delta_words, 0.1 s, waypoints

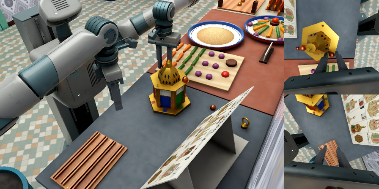R -131 554 584, 0 100 0, 35 0 -94, 42. L 51 643 893, 0 100 0, -89 0 45, 33. Base. Camera 794, -5 67 74, 100 8 0

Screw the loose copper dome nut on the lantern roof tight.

R left 1 tipaway 0 L up 1 ccw 43 close 3 B500500500
